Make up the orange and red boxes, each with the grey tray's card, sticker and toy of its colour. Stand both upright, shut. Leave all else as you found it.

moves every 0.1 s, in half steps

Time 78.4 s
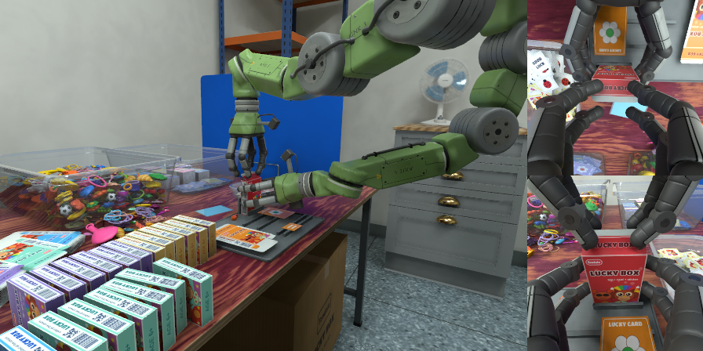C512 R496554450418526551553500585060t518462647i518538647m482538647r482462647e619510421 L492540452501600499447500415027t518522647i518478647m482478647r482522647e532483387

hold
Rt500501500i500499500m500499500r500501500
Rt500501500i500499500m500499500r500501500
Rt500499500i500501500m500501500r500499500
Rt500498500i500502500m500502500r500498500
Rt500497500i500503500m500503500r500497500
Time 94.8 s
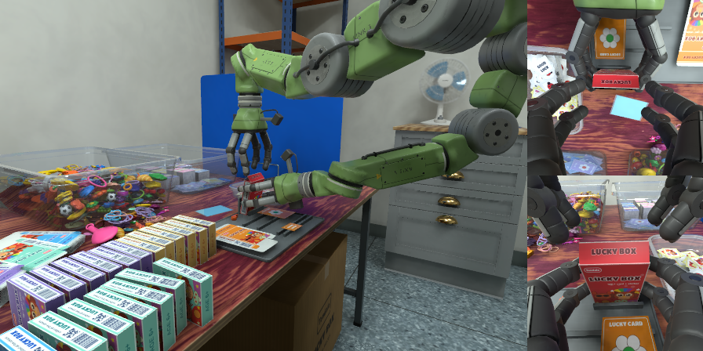C512 R496554450419526552554500584059t518463646i518538646m482538646r482463646e619511421 L494537451501600499446500416068t518542647i518458647m482458647r482542647e533483386

L500506500
L498510500
L498510500
L498510500
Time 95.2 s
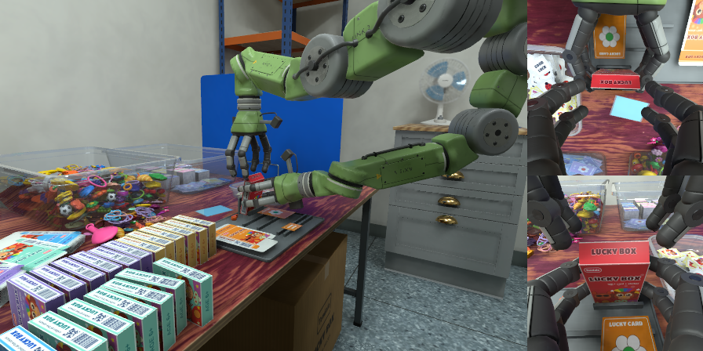C512 R496554450419526552554500584059t518463646i518538646m482538646r482463646e619511421 L493539451501600499446500416068t518542647i518458647m482458647r482542647e533484386

L500510500
L500506498
L500502498
L500500498
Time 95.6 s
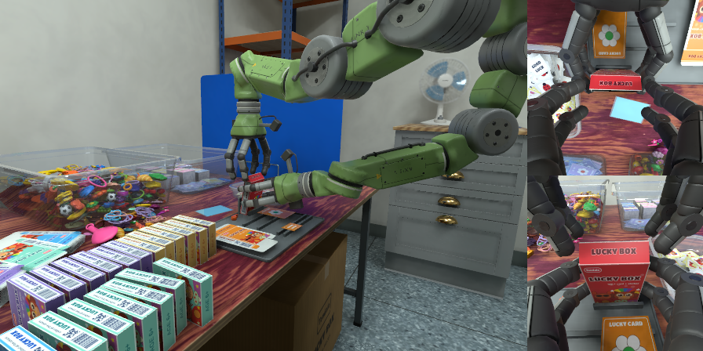C512 R496554450419526552554500584059t518463646i518538646m482538646r482463646e619511421 L493541451501600499446500416068t518542647i518458647m482458647r482542647e532484386

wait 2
Lt500497500i500503500m500503500r500497500
Lt500495500i500505500m500505500r500495500
Lt500495500
Lt500499500i500501500m500501500r500499500
